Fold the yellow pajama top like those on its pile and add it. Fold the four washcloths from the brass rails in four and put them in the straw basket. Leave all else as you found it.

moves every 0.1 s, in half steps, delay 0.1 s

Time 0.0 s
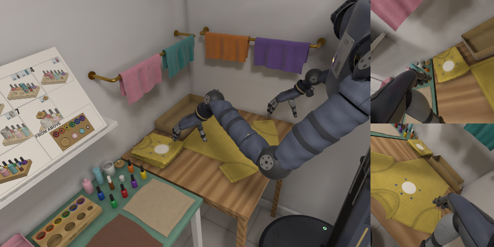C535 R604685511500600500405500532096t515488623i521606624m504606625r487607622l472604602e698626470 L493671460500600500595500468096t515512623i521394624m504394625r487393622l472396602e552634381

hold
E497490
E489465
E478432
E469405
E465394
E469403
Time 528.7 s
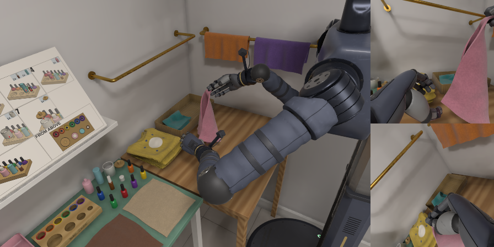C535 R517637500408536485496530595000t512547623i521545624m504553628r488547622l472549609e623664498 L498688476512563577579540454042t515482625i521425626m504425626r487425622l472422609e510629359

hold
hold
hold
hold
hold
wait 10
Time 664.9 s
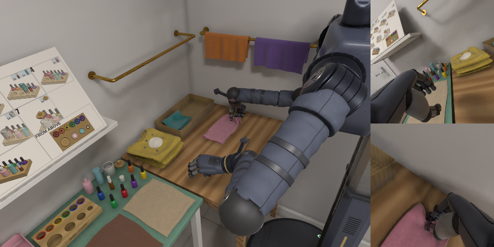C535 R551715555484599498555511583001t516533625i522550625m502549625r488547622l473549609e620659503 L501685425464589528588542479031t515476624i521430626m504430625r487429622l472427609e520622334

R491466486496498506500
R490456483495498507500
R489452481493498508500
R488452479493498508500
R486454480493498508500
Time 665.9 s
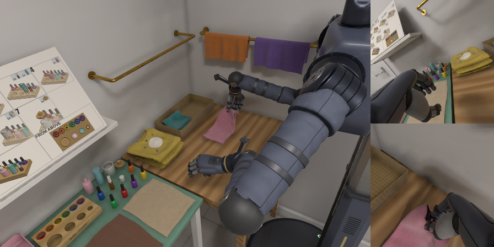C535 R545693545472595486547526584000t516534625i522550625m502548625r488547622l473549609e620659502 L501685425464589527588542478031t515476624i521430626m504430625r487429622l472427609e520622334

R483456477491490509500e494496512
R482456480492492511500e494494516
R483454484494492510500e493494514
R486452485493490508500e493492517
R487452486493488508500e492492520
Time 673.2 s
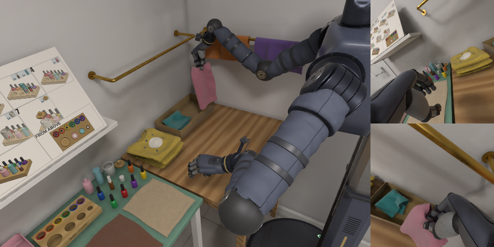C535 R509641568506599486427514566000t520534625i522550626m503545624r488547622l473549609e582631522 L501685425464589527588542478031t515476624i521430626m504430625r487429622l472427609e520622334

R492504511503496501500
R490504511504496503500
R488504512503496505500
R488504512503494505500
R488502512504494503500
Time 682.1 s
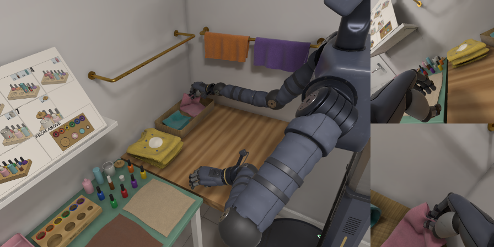C535 R496695591455581537443442558000t520536625i522553626m503545624r488547622l473549609e594663509 L500700425464589527588542478031t515476624i521430626m504430625r487429622l472427609e520637334

R505496493508502507500
R507496492509502509500
R508498489510502511500
R508496489512502512500
R510500489514502511500
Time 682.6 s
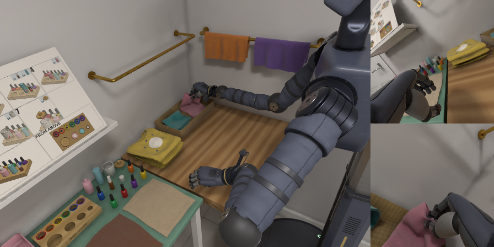C535 R497694589450575543448434555000t520537625i522553626m503546624r488547622l473549609e595665505 L500700425464589527588542478031t515476624i521430626m504430625r487429622l472427609e520637334

R510502489512500512500
R510502489509500509500
R510504489504500505500
R510504489
R510508489503500501500
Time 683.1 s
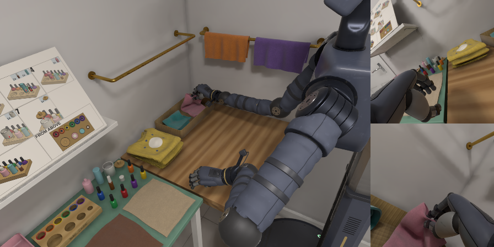C535 R499694586444566550454425548000t520537624i522553626m503546624r488547622l473549609e597668499 L500700425464589527588542478031t515476624i521430626m504430625r487429622l472427609e520637334

R509508487
R508508489502500504500
R507508492
R504508494
R503502496
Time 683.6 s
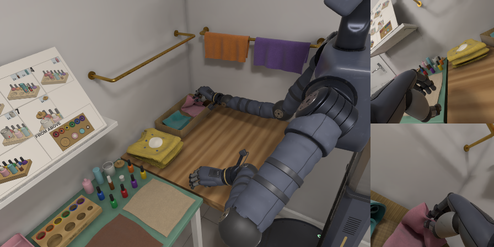C535 R502696583443565551456424547000t520537624i522553627m503546624r488547622l473549609e599670497 L500700425464589527588542478031t515476624i521430626m504430625r487429622l472427609e520637334

hold
R500500500
hold
hold
R502500499499500498500
R503502496498500496500
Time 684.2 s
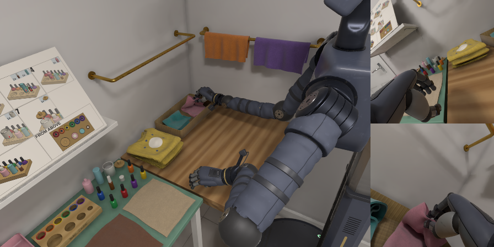C535 R502696583443565551456424547000t520537624i522553627m503546624r488547622l473549609e599670496 L500700425464589527588542478031t515476624i521430626m504430625r487429622l472427609e520637334

R504504494496500495500
R504506494493500495500
R505508493493498495500
R505510493492498493500
R505510493492500493500
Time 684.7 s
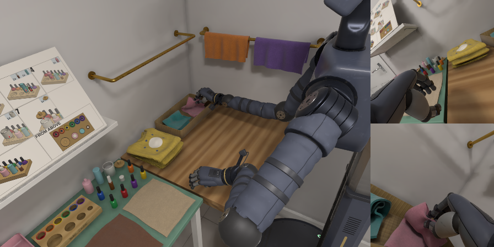C535 R503698581446570547452429551000t520537624i522553626m503546624r488547622l473549609e601671496 L500700425464589527588542478031t515476624i521430626m504430625r487429622l472427609e520637334

R505508493492500493500
R504508494491498491500
R505508496490498489500
R503510496489498487500
R503508496489500487500
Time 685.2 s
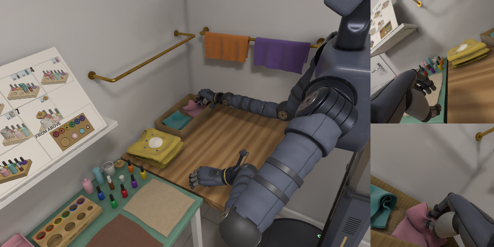C535 R504701579452578540445438556000t520537624i522553626m503546624r488547622l473549609e603671497 L500700425464589527588542478031t515476624i521430626m504430625r487429622l472427609e520637334

R500506496489500487500
R500508496489498487500
R501508497491498486500
R501506497492498488500
R501504497494500492500
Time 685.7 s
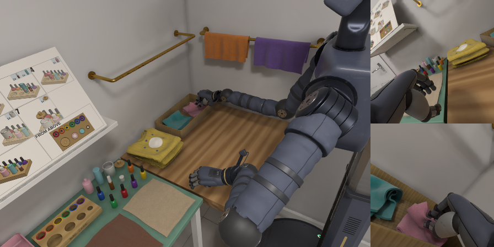C535 R505704578461586532438450560000t520537624i522553626m503545624r488547622l473549609e603670500 L500700425464589527588542478031t515476624i521430626m504430625r487429622l472427609e520637334

R502504499495500494500
hold
hold
hold
Rt500539479i496474487
Rt492500498
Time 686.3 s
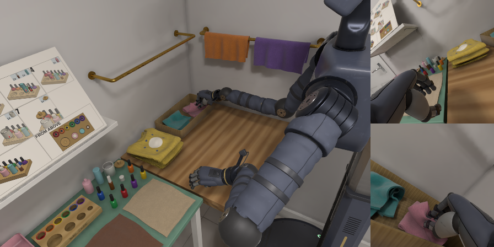C535 R505704578464589530436454561000t520537624i522553626m503545624r488547622l473549609e602670501 L500700425464589527588542478031t515476624i521430626m504430625r487429622l472427609e520637334

Rt489477500
Rt489479500
Rt493491499
Rt498497499
Rt500495500
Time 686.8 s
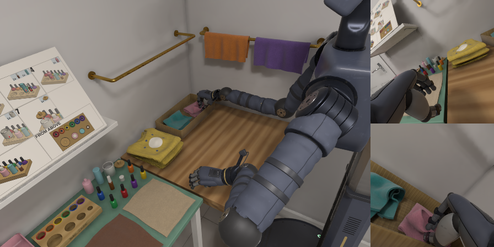C535 R505704578464589530436454561003t510515625i518529615m505537619r488547622l473549609e602670501 L500700425464589527588542479031t515476624i521430626m504430625r487429622l472427609e520637334

Rt502493500i500498499
Rt503493500
Rt504494501
Rt505498501
Rt505501501
Rt504503501
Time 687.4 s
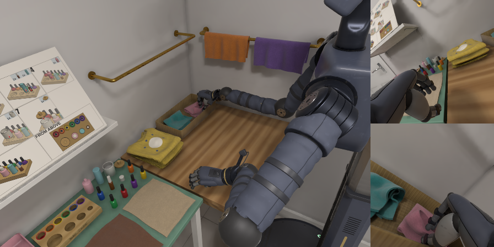C535 R505704578465589530436454561009t514508625i519529615m505537619r488547622l473549609e602670501 L500700425464589527588542478031t515476624i521430626m504430625r487429622l472427609e520637334

Rt503504501
Rt496506499
Rt493505498
Rt493504498
hold
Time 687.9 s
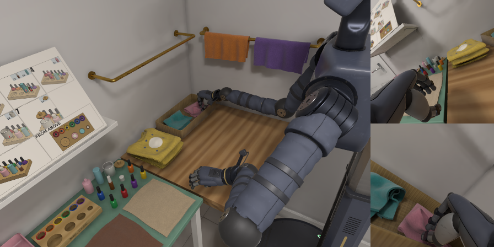C535 R505704578464589530436454561004t515514626i519529615m505537619r488547622l473549609e602670501 L500700425464589527588542478031t515476624i521430626m504430625r487429622l472427609e520637334

hold
R496494502
R495490503499500498500
R491484504496500497500e494494516
R491480504496500495500e496490524
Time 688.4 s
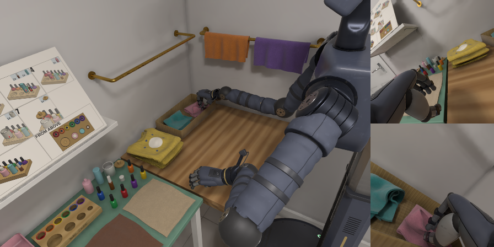C535 R504703578465589529436455562002t510516624i519529615m505537619r488547622l473549609e601669502 L500700425464589527588542478031t515476624i521430626m504430625r487429622l472427609e520637334

R489474505492500493500e496486533
R489472505490500489500e495482540
R491468504488500488500e494478543
R492470502487500486500e491476542
R492468502488500488500e485476534
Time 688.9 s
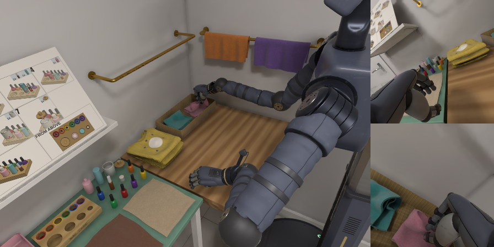C535 R502697579472593523433464565002t510516624i519529615m505537619r488547622l473549609e600666510 L500700425464589527588542478031t515476624i521430626m504430625r487429622l472427609e520637334

R494470501488500488500e481478525
R494468501488500488500
R495470498489500487500
R495470498490500489500
R496470497490500489500
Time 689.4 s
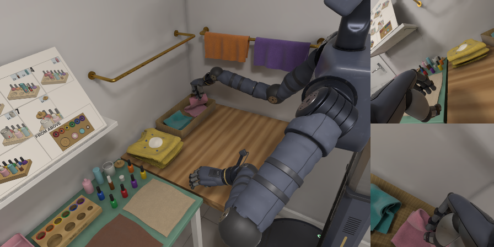C535 R501688578484598512430480568002t510516624i519529615m505537619r488547622l473549609e595660517 L500700425464589527588542478031t515476624i521430626m504430625r487429622l472427609e520637334

R497472499490500489500
R497476499491500491500
R497480499493500495500
R497484499496500495500
hold
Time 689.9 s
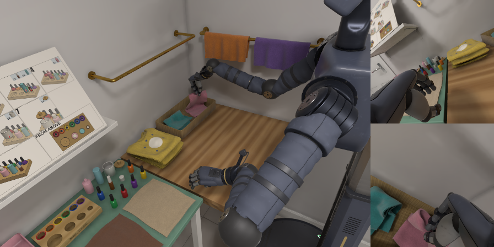C535 R500682578491599505429490569002t510516624i519528615m505537619r488547622l473549609e590654520 L500700425464589527588542478031t515476624i521430626m504430625r487429622l472427609e520637334

hold
hold
hold
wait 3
R500496500502498504500
R501494502505498506500
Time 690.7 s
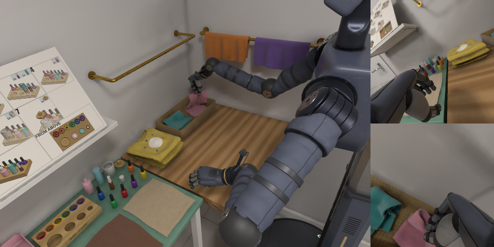C535 R500682578492600504428492569002t510516624i519528615m505537619r488547622l473549609e589653520 L500700425464589527588542478031t515476624i521430626m504430625r487429622l472427609e520637334

R500494504510498511500
R500492504511496515500
R500492504512496516500
R500490504515496517500
R498490505516496519500
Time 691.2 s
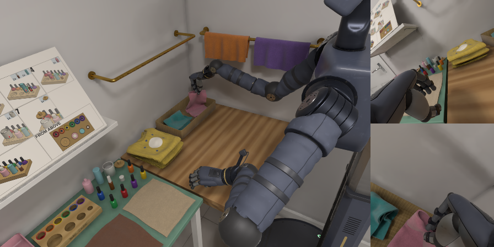C535 R499679579480597513428477565002t510516624i519528615m505537619r488547622l473549609e594657519 L500700425464589527588542478031t515476624i521430626m504430625r487429622l472427609e520637334

R498490505517496521500
R498490505517496521500
R501490506518496518500
R501492506518496518500
R498492505516496519500
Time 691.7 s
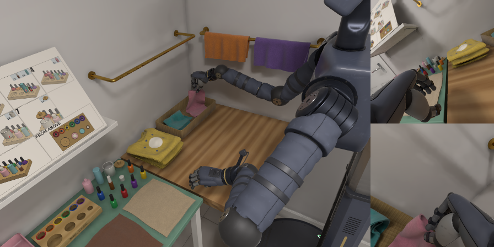C535 R498676581463589526432455557002t510516624i519528615m505537619r488547622l473549609e600662517 L500700425464589527588542478031t515476624i521430626m504430625r487429622l472427609e520637334

R498492505516496519500
R498492505516496519500
R498492505515496517500
R497494504512496516500
R499494503511496513500
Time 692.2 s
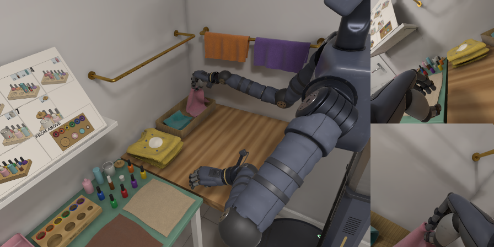C535 R497674583449578536438438548002t510516624i519528615m505537619r488547622l473549609e605665515 L500700425464589527588542478031t515476624i521430626m504430625r487429622l472427609e520637334

R499496503506498508500
R501498502504498505500
hold
R500500500500500500500
hold
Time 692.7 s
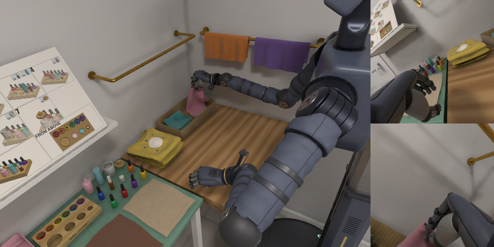C535 R497673583443572539442431543002t510516624i519528615m505537619r488547622l473549609e607666515 L500700425464589527588542478031t515476624i521430626m504430625r487429622l472427609e520637334

hold
hold
hold
hold
hold
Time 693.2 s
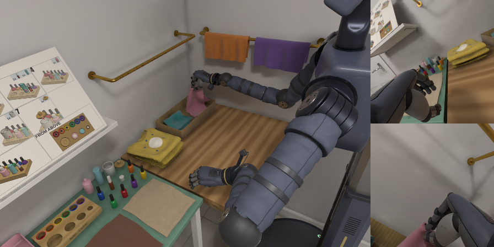C535 R497673584443572539442431543002t510516624i519528615m505537619r488547622l473549609e607666515 L500700425464589527588542478031t515476624i521430626m504430625r487429622l472427609e520637334

hold
R498502501
R495506504499500498500
R490510507
R488512508498500496500
R486514507
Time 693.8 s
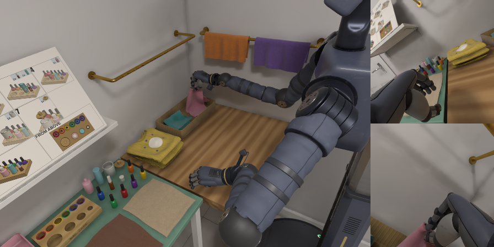C535 R496674584443573538441432544002t510516624i519528615m505537619r488547622l473549609e606665516 L500700425464589527588542478031t515476624i521430626m504430625r487429622l472427609e520637334

R486514509496500497500
R486516507496498495500
R487516506
R489518505498500496500
R490516503497500495500
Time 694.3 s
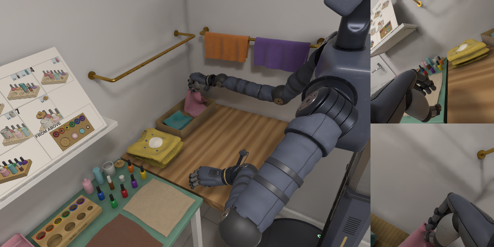C535 R492678586445576536439435545002t510516624i519528615m505537619r488547622l473549609e602662518 L500700425464589527588542479031t515476624i521430626m504430625r487429622l472427609e520637334

R491516500
R493518499496498497500
R495518498496498497500
R497516499496500495500
R498520496496498495500
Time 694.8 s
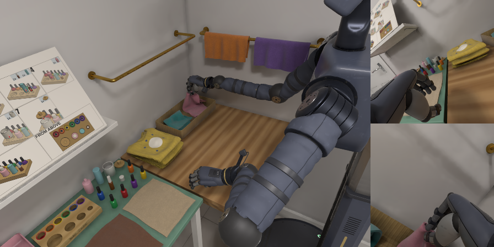C535 R490683586448578534436438546001t510516624i518528615m505537619r488547622l473549609e599660519 L500700425464589527588542478031t515476624i521430626m504430625r487429622l472427609e520637334

R497518495497498495500
R497520495497498495500
R498520492496498497500
R499518494496496497500
R500520491497496495500
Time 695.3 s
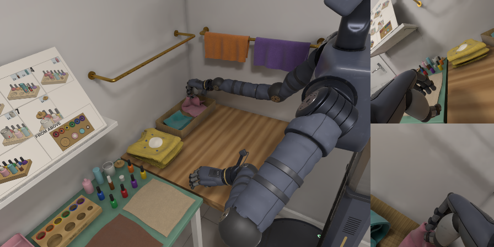C535 R489688585451581531433442547001t510516624i518528615m505537619r488547622l473549609e599659520 L500700425464589527588542478031t515476624i521430626m504430625r487429622l472427609e520637334

R501518493497498495500
R502518490497498495500
R504514489496498497500
R508514489496498497500
R510514489498498496500
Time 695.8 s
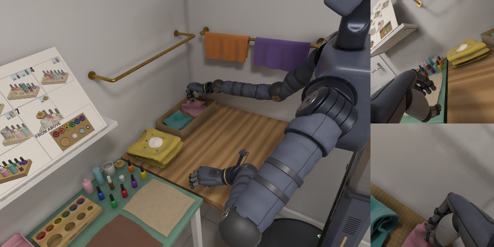C535 R490694582453584527430446547001t510516624i518528615m505537619r488547622l473549609e599659521 L500700425464589527588542478031t515476624i521430626m504430625r487429622l472427609e520637334

R510514489498496496500
R510514489497496495500
R511510490
R509506491
R507504492497500499500
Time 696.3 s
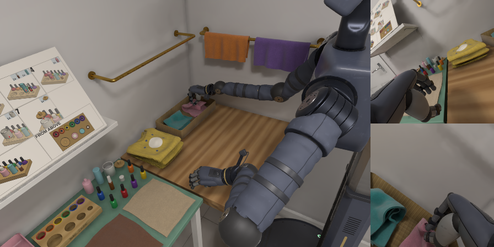C535 R492697579456586524427450546001t510516624i518528615m505537619r488547622l473549609e602660521 L500700425464589527588542478031t515476624i521430626m504430625r487429622l472427609e520637334

R505504496
hold
hold
hold
R500490500
R500482500501500502500
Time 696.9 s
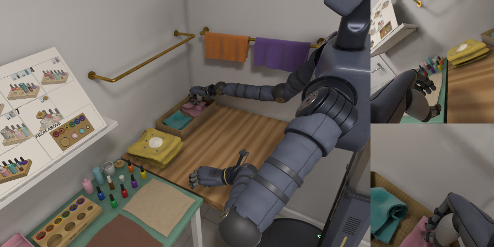C535 R493698578456587523426451546001t510516624i518528615m505537619r488547622l473549609e603661520 L500700425464589527588542478031t515476624i521430626m504430625r487429622l472427609e520637334

R500472500500500504500
R502464499498502505500
R501456497499502507500
R500454496499502507500
R500452496499502507500
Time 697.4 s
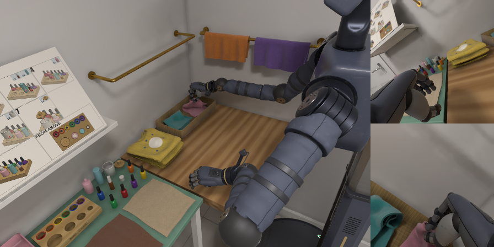C535 R493690578453585523429448547001t510516624i518528615m505537619r488547622l473549609e605662520 L500700425464589527588542478031t515476624i521430626m504430625r487429622l472427609e520637334

R501452493499502507500
R501454493499502507500
R500452496497502508500
R499452494496502506500
R501450493495502504500
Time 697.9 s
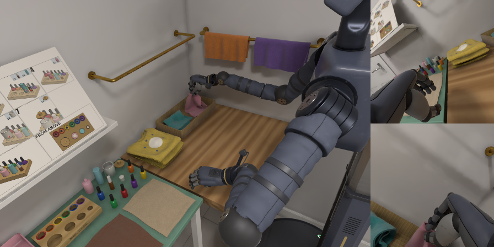C535 R493679577448582523433444549001t510516624i518528615m505537619r488547622l473549609e606663519 L500700425464589527588542478031t515476624i521430626m504430625r487429622l472427609e520637334

R502448490494502505500
R501446488494502505500
R501444488493504503500
R501442488493504503500
R502444486493504503500
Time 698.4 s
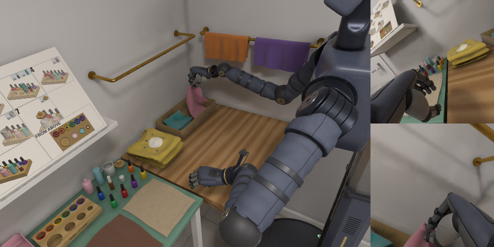C535 R494665574445581520437444553001t510516624i518528615m505537619r488547622l473549609e604663519 L500700425464589527588542478031t515476624i521430626m504430625r487429622l472427609e520637334

R503446483493504503500
R504448480494504505500
R504450480494504505500
R504458480493504503500
R504462480493504503500
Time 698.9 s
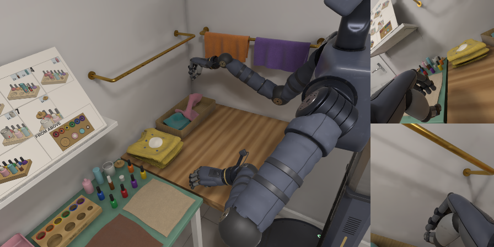C535 R494650570443580517441445559001t510517624i518528614m505537619r488547622l473549609e601662517 L500700425464589527588542478031t515476624i521430626m504430625r487429622l472427609e520637334

R506470480493502503500
R506476480491504504500
R508484480485506505500e498502496
R508490479477508509500e505502502
R509492478474510510500e502504495
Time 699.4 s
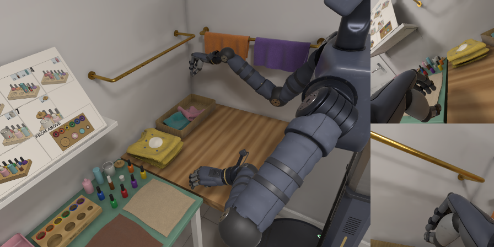C535 R496641564440579512446449567000t510517624i518528614m505537619r488547622l473549609e598662515 L500700425464589527588542478031t515476624i521430626m504430625r487429622l472427609e520637334

R509492478474512510500e500506491
R511490477474512510500e505504497
R512492474474510510500e510502502
R514494473471510509500e509504500
R514494473471510509500e502506490
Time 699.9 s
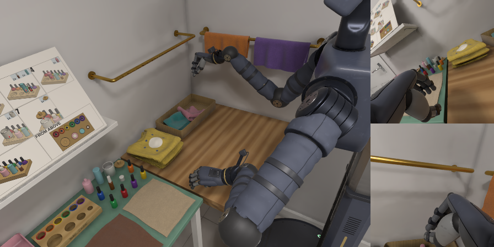C535 R498639557433574500458462583000t510517624i518528614m505537619r488547622l473549609e600663514 L500700425464589527588542479031t515476624i521430626m504430625r487429622l472427609e520637334

R515494471474510510500e504508489
R514494469474510510500e510508493
R517496470474510510500e513506498
R518496469471510509500e515506499
R519496466471510509500e516506501
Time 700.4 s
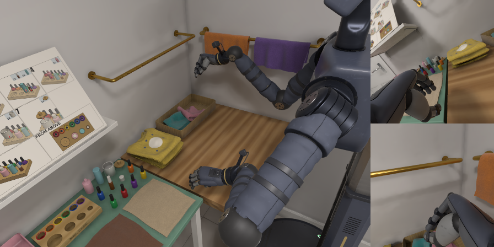C535 R501637550426567490468479593000t510517624i518528614m505537619r488547622l473549609e602666512 L500700425464589527588542478031t515476624i521430626m504430625r487429622l472427609e520637334

R519496465474512510500e516506497
R520498464474512510500e510510484
R520498464473510508500e509512482
R522498463473510508500e513510489
R524500462472510511500e520508495
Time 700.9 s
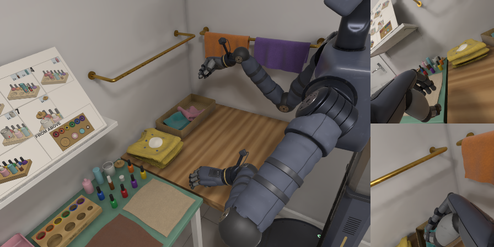C535 R507636539418555482480503598000t510517624i518528614m505537619r488547622l473549609e606668510 L500700425464589527588542479031t515476624i521430626m504430625r487429622l472427609e520637334

R523500460472510511500e522508494
R523500460474510510500e520508495
R521500461476510509500e517506494
R519502465477508507500e513508485
R516500473483506506500e508506485
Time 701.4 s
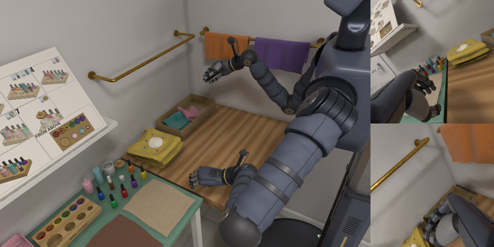C535 R513636529412541478488526596000t510517624i518528614m505537619r488547622l473549609e611670508 L501700425464589527588542478031t515476624i521430626m504430625r487429622l472427609e520637334

R511500481488504503500e508506494
R506502490494502501500e504502500
R503500496498500501500
hold
hold
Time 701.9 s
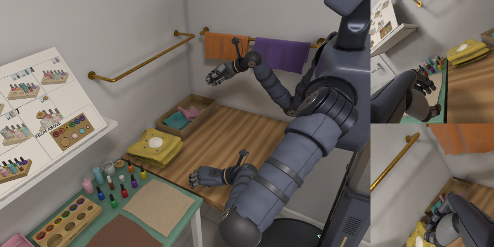C535 R515636524410537477491535593000t510517624i518528614m505537619r488547622l473549609e613672506 L500700425464589527588542478031t515476624i521430626m504430625r487429622l472427609e520637334

hold
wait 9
R498500501
R496502506502498499500
R491506513507496497500e496498502
R485512525514494493500e490498498
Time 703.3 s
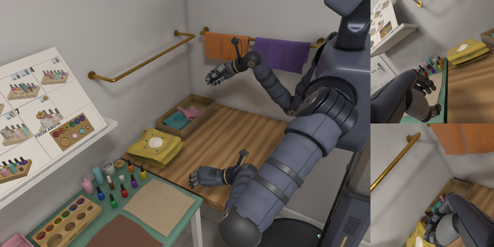C535 R515636525410537477490534594000t510517624i518528614m505537619r488547622l473549609e613671506 L500700425464589527588542479031t515476624i521430626m504430625r487429622l472427609e520637334

R479516535520492491500e486498498
R475522545525492488500e485496501
R473528555530490484500e483494501 L500500500
R473534564535486481500e480494501
R471540569538484477500e479494501
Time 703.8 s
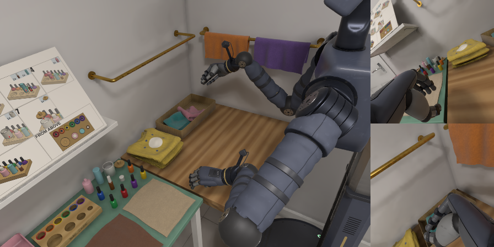C535 R509642537417552479484514598000t510517624i518528614m505537619r488547622l473549609e610670506 L500700425464589527588542479031t515476624i521430626m504430625r487429622l472427609e520637334

R473548573540484477500e478492500
R474552576539482475500e475492499
R480558578540480472500e475492499
R483560577542480471500e476492500
R488564572540480472500e477492498
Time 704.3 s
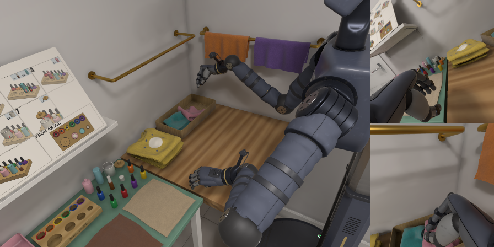C535 R503655555433573488469487594000t510517624i518528614m505537619r488547622l473549609e603668507 L500700425464589527588542479031t515476624i521430626m504430625r487429622l472427609e520637334

R493566568537480471500e477490498
R495566560535480472500e477490498
R496562553534480473500e479492499
R498560543530480475500e481492498
R499552536525482479500e483492497
